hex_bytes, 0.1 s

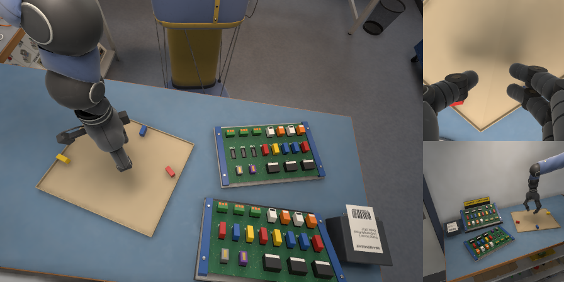R -189 542 225, -3 100 1, -45 -3 89, 39, tips 0 -32 176, 15 30 178, -15 30 178. Camera 657, 8 90 43, 100 -9 0

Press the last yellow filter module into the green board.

8EE89C81D816805772BEE800800800800800800800800800
